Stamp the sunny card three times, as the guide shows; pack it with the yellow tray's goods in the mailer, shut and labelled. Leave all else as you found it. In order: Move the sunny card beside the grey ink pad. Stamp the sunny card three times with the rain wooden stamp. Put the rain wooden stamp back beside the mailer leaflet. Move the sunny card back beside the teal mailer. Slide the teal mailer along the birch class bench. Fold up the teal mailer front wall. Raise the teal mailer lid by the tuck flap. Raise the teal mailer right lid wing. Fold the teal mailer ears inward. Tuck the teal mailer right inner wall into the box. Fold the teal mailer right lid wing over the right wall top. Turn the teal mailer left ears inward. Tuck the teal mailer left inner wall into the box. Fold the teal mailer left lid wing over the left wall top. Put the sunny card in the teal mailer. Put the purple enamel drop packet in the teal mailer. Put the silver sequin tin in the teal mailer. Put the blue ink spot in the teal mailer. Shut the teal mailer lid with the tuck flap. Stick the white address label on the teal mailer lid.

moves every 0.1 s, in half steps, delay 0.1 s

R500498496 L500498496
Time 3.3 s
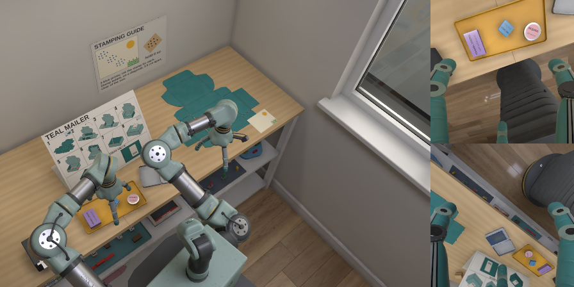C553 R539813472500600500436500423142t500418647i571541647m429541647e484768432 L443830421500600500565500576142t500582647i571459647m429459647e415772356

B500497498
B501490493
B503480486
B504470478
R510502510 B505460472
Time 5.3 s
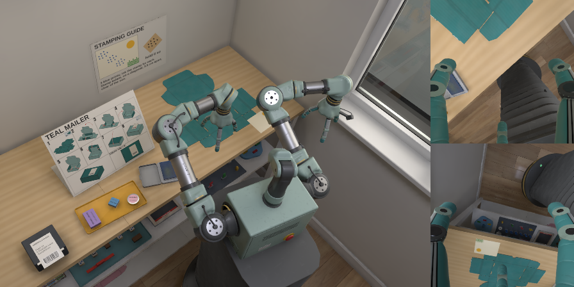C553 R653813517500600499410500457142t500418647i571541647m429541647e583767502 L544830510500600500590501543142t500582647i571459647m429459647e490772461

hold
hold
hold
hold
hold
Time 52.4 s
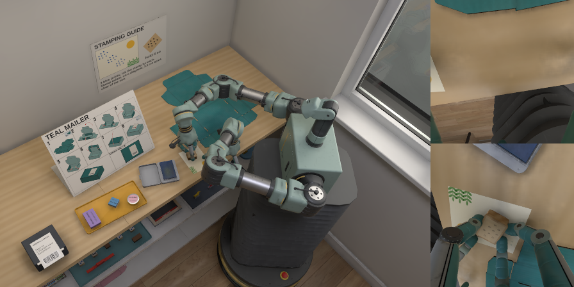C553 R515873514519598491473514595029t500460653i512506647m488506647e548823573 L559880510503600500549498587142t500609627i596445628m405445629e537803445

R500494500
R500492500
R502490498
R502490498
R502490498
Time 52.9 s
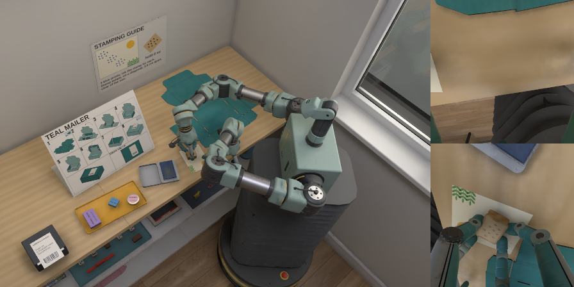C553 R514872515519598492473513595029t500460653i513506647m489506647e548822573 L559879510503600500550498587142t500609627i596445628m405445629e537803445

R502488498
R502486498 Li494503505
R502480498
R502472498
R502462498
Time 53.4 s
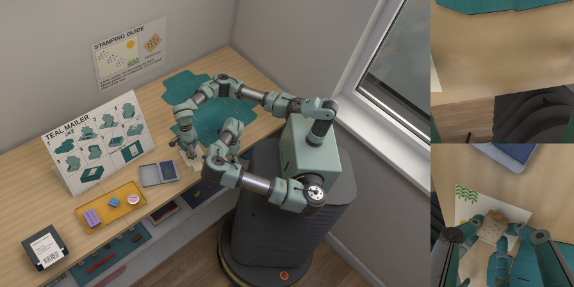C553 R514870514519598492473513595029t500460653i513506647m489506647e548821573 L559879510503600500550498587142t500609627i596444628m405445629e537803445

R502450498
R498428494500504500500
R488412488500508500500e491452484 Li494504505
R469430475500520502500
R453464462500530500500
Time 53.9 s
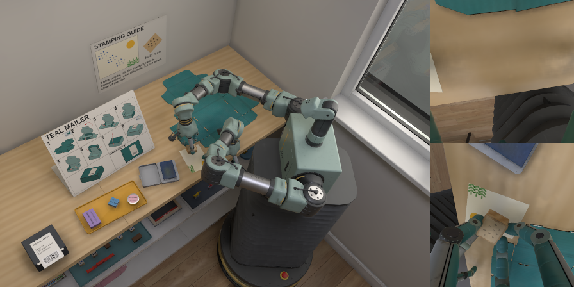C553 R513856514518598491476513596029t500460653i513506647m489506647e546811571 L559879510503600500550498587142t500609627i596445628m405445629e537803445

R440494454500538500500
R434506452500540500500
R434510452500542502500 Li494503505
R434512452500542502500
R436510452500542502500
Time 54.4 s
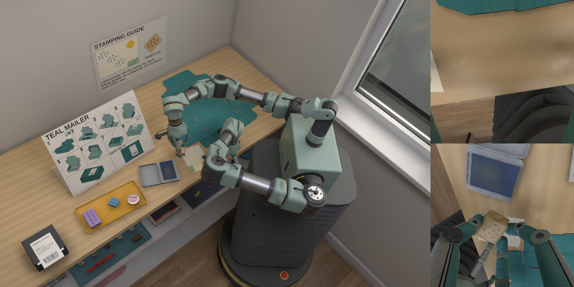C553 R501855505516598487501513599029t500460653i513506647m489506647e542812560 L559879510503600500549498587142t500609627i595445629m405445629e537803445

R440510454500538500500
R459506467500526500500
R479502483500514500500
hold
hold
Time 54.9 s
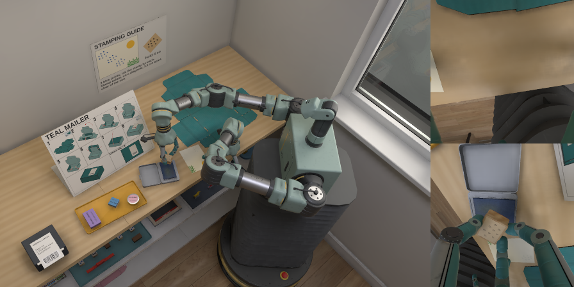C553 R489858496512598483525513596029t500460653i513506647m489506647e538812548 L559879510503600501550498587142t500609627i596445629m405445629e537803445

R504498500500500502500
R504498500
hold
Li494503505
hold
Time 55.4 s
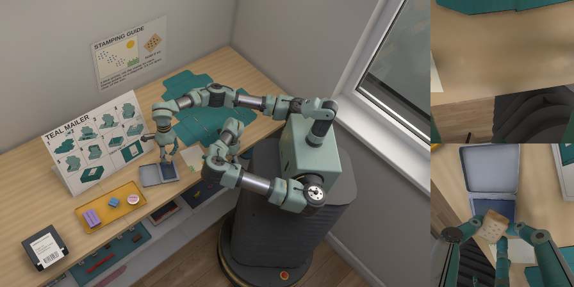C553 R489858497512598483525513596029t500460653i513506647m489506647e538813548 L559879510503600500550498587142t500609627i596445628m405445629e537803445

hold
hold
R502498500
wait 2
R502526500502498500500 L506506496
R502554502502496498500 L506508496
R502566502 L506510496
R502554500 L504512496
R502532500
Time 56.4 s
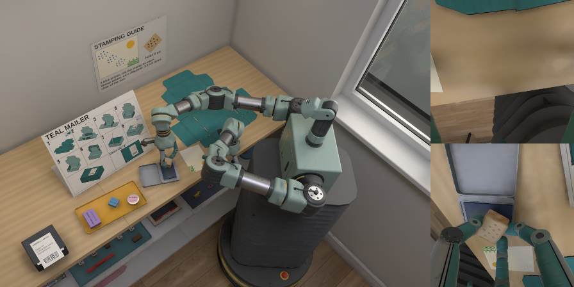C553 R489867497513598484524512596029t500460653i513506647m489506647e538818548 L559880510502600501550498587142t500609627i596445628m405445629e537803445

R504518498
R502510500e500512494
R502508498e500512492
Re500514490
hold
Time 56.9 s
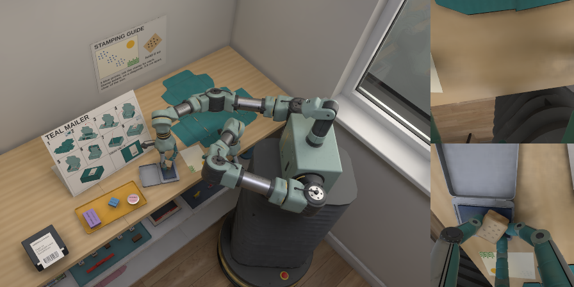C553 R489869497512598484524513596029t500460653i513506647m488506647e539820548 L559880510501600501550499587142t500609627i596445628m405445629e537803445

R502508500
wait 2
R502492500
R504476502 Li493504506
R518446509502504500500
R539426521500508500500
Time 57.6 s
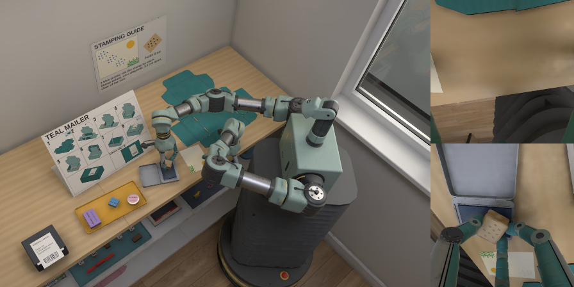C553 R489868497513598484524512596029t500460653i513506647m489506647e539820548 L559880510501600501550499587142t500609627i596445628m405445629e537803445

R569438540500516500500
R594468557500522500500
R610496566500528500500
R615508568500528498500e556550610
R608522562500528498500e559558596
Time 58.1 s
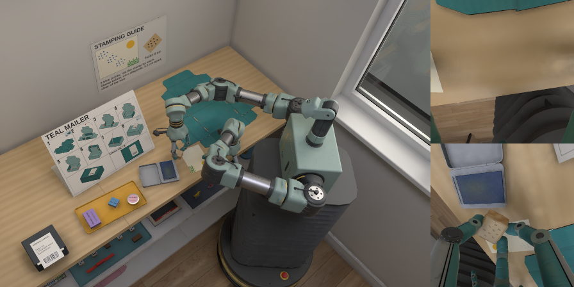C553 R506859508509598483537513592029t500460653i513506647m489506647e547821571 L559880510501600501550499587142t500609627i595445628m405445629e537803445

R594534555500524498500e557562576
R563530536500516498500e540542549
R531516517
hold
R502500498
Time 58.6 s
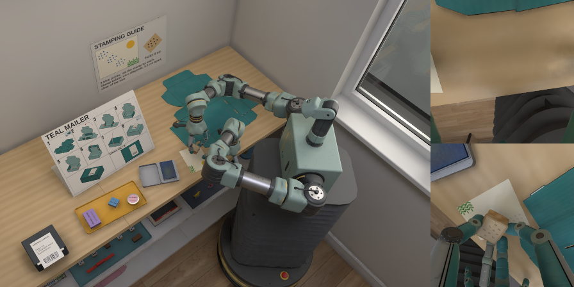C553 R521864517507598481549513586029t500460653i513506647m489506647e555829582 L559880510501600501549499587142t500609627i595444628m405445629e537803445

hold
R502502498
R502522500
R500544500500502500500
R502548500
